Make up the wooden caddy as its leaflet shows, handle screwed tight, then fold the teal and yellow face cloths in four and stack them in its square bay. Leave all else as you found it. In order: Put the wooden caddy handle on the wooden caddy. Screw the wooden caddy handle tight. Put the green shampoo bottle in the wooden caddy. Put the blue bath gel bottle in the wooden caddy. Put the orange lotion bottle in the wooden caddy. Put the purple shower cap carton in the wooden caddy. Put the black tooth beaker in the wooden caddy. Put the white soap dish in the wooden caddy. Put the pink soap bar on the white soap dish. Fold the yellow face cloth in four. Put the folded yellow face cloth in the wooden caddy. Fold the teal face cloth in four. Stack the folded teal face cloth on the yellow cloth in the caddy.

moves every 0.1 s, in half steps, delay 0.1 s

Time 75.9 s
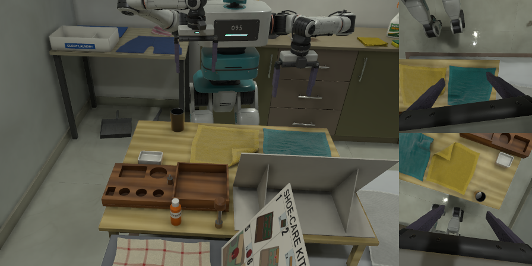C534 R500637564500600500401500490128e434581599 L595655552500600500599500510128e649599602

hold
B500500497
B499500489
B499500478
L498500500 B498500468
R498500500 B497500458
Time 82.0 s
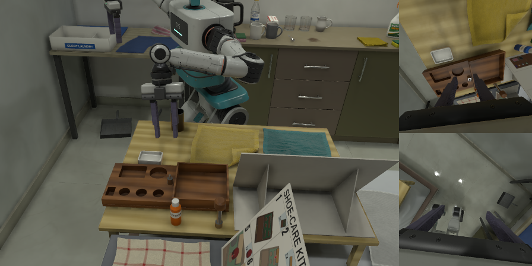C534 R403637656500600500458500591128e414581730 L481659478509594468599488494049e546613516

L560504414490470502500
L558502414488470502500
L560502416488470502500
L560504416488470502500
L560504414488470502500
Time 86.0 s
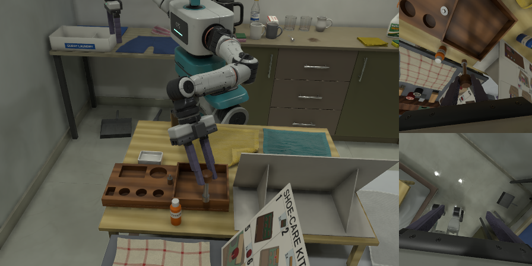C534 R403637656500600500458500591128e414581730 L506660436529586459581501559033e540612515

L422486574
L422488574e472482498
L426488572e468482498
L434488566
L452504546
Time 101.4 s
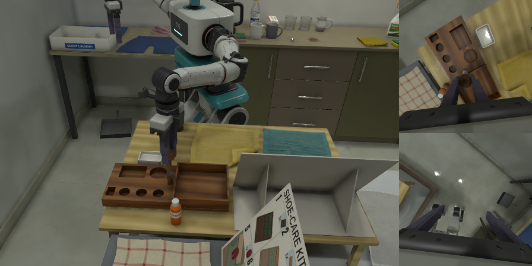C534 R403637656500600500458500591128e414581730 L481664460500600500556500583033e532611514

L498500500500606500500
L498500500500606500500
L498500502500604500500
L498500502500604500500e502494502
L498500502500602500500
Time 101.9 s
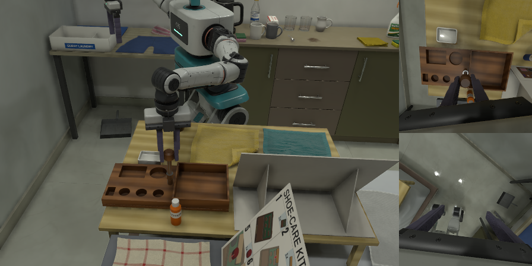C534 R403637656500600500458500591128e414581730 L481665460500600500600500507033e531611514

L500500502500586500500
L500500502500564500500
L500500502500534500500
L500500500500512500500
hold
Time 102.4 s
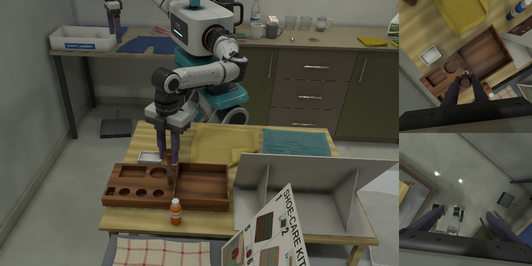C534 R403637656500600500458500591128e414581730 L481665460500600500586500450033e531611514

hold
L500500502500498500509
L500500502500492500500
L500500500500474500500
L500500500500450500500
L500500500500424500500
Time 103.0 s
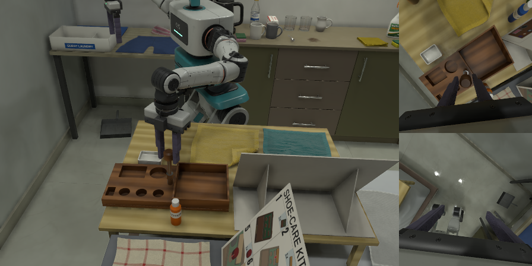C534 R403637656500600500458500591128e414581730 L481664460500600500593500462042e531611514

L500500500500404500500
L502500500500396500500
L502500500500396500500
L500500500500396502500e502494498
L500500500500396502500
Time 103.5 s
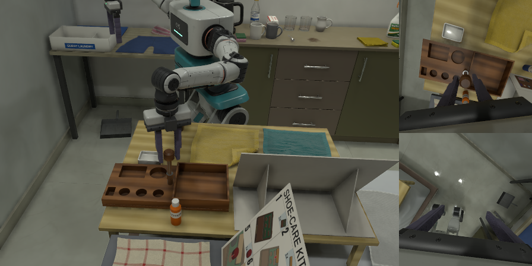C534 R403637656500600500458500591128e414581730 L481665460500600500586500551042e532611514

L500500500500394500500
L500502500502394500500
L498500500500396500500
L500500500500396500500
L500500500500396500500
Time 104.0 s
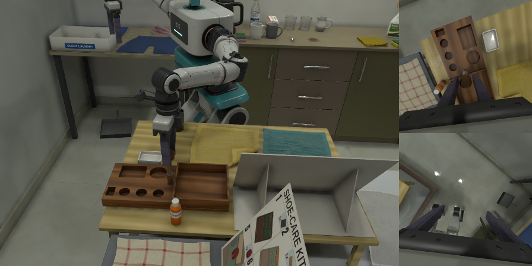C534 R403637656500600500458500591128e414581730 L481665460500600500502500600042e532611514

L500500500500394500500
L500500500500394500500
L500500500500396502500e504494500
L500500500500396502500
L500500500500396500500
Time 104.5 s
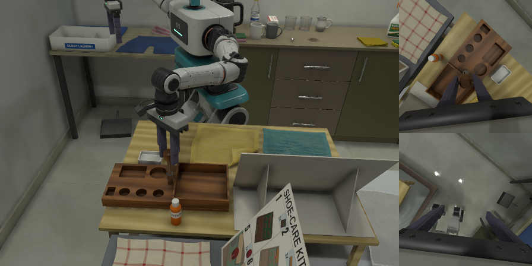C534 R403637656500600500458500591128e414581730 L481665460500600500422500563042e532611514

L500500500502396500500
L500500500502394500500
L500500500500394500500
L500500500500396500500
L500500500500396500500
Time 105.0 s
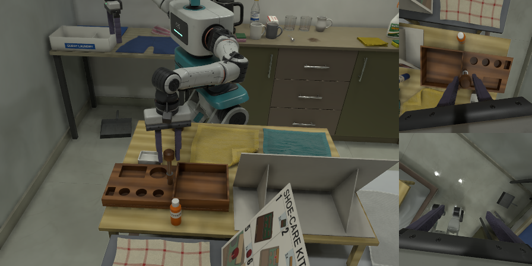C534 R403637656500600500458500591128e414581730 L481665460499600500409499458042e532611514

L500500500500394500500
L500500500502396500500
L500500500502396500500e496494500
L500500500500394500500
L500500500500398500500
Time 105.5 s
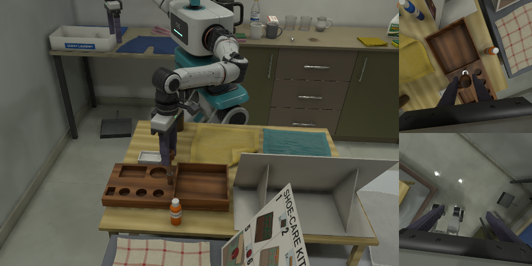C534 R403637656500600500458500591128e414581730 L481665460500600500487500401042e532611514

L500500500502416500500
L500500500502438500488
L500500500500466500500
L502500500500494500500
L500500500500524500500
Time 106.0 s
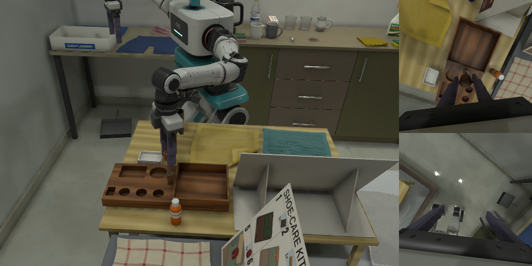C534 R403637656500600500458500591128e414581730 L481665460500600500544500410042e532611514

L500500500500550500500
L500500500500576500500
L500500500498596500500
L500500500498602500500
L500500500500604500500
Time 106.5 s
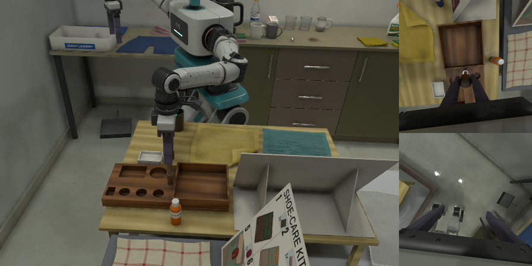C534 R403637656500600500458500591128e414581730 L481665460500600500490500400033e532611514

L500500500500606500500e502494502
L500500500498606500500
L500500500498604500500
L500500498498604500500
L500500498500606500500
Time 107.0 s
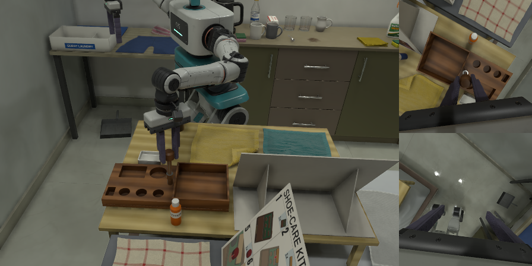C534 R403637656500600500458500591128e414581730 L481665461500600500407500464033e532611514

L500500498500606500500
L500500498498604500500
L498500498498604502500
L498500500500604502500
L498500500500604500500
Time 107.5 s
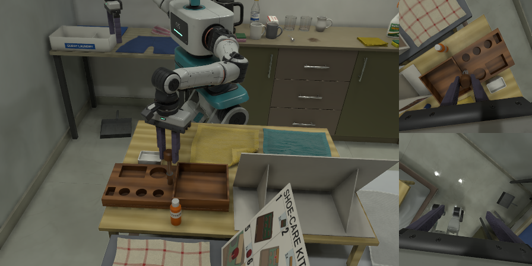C534 R403637656500600500458500591128e414581730 L481665460500600500420500560033e532611514

L498500500500606500500e502494502
L498500500500606500500
L498500500500604500500
L498500500500604500500
L498500500500606502500
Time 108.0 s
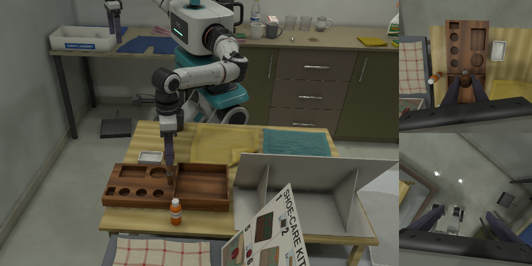C534 R403637656500600500458500591128e414580730 L481665460500600500508500600033e532611514

L498500500500606502500
L498500500498604500500
L498500500498604500500
L498500500500606500500
L498500500500606500500
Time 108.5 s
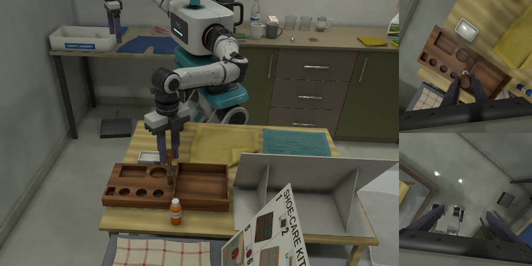C534 R403637656500600500458500591128e414580730 L481665460500600500589500546033e531611514

L498500500500604500500e504494504
L500500500500602500500
L500500500500586500500
L500500500500564500500
L500500500500534500500
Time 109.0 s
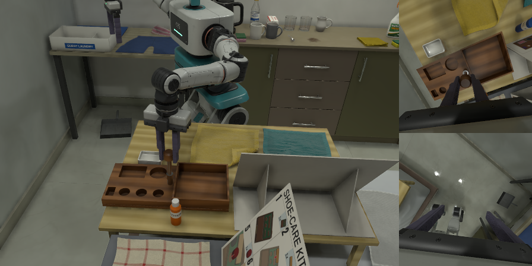C534 R403637656500600500458500591128e414581730 L481665460500600500591500459033e532610514

L500500500500510500500
hold
hold
L500500500500498500510
L500500500500494500500
L500500500500474500500
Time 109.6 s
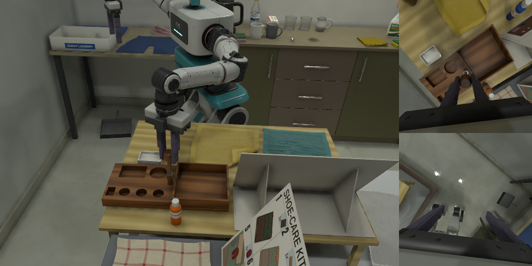C534 R403637656500600500458500591128e414581730 L481665460500600500587500451033e532611514

L500500500500450500500
L500500500500424500500
L500500500500406500500
L500500500500398500500
L500502500500394500500
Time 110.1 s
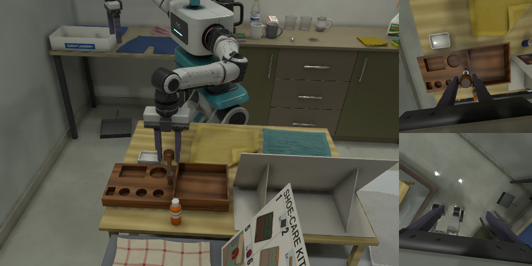C534 R403637656500600500458500591128e414581730 L481665460500600500599500514043e531611514

L500500500500394500500
L500500500500396502500e504494500
L500500500500396502500
L500500500500394500500
L500500500502394500500
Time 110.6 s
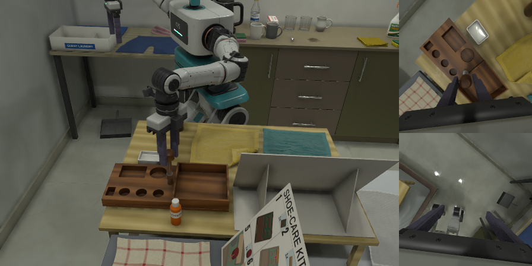C534 R403637656500600500458500591128e414581730 L481665460500600500540500592043e532611514

L500500500500396500500
L500500500500396500500
L500500500500394500500
L500500500500394500500
L500500500500396500500
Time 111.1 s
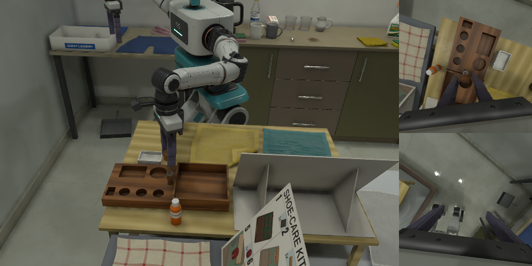C534 R403637656500600500458500591128e414581730 L481665460500600500443500582043e531611514

L500500500500396500500
L500500500500394500500e502494502
L500500500500394500500
L500498500500396502500
L500500500500396502500
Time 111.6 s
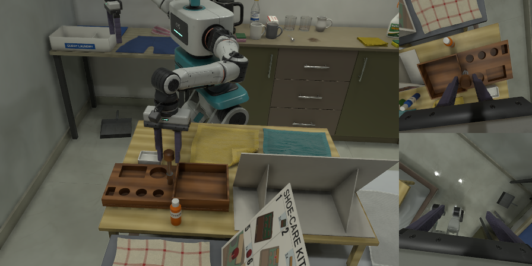C534 R403637656500600500458500591128e414581730 L481665460500600500400500505043e532611514

L500502500500394500500
L500500500502394500500
L500500500502396500500
L500500500500396500500
L500500500500398500500
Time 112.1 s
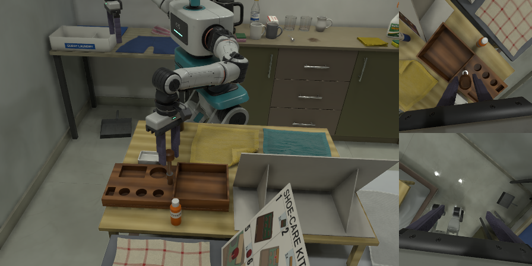C534 R403637656500600500458500591128e414581730 L481665460500600500451500413043e532611514

L500500500502414500500
L500500502502436500487e496492498
L500500502500466500500
L502500500500496500500
L500500500500526500500
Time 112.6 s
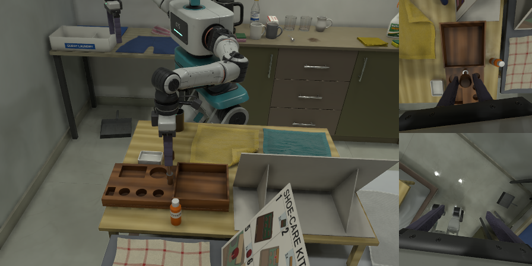C534 R403637656500600500458500591128e414581730 L481665460500600500508500400034e532611514

L500500500500550500500
L500500500500576500500
L500500500498596500500
L500500500498604500500
L500500500500606500500
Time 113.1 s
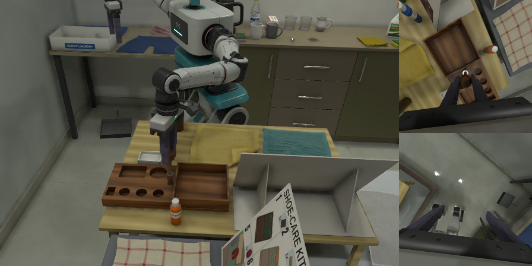C534 R403637656500600500458500591128e414581730 L481665460500600500445500417033e532611514

L500500500498608500500
L500500500498606500500
L500500500500606500500
L500500500500606500500
L500500500500606500500e498494500
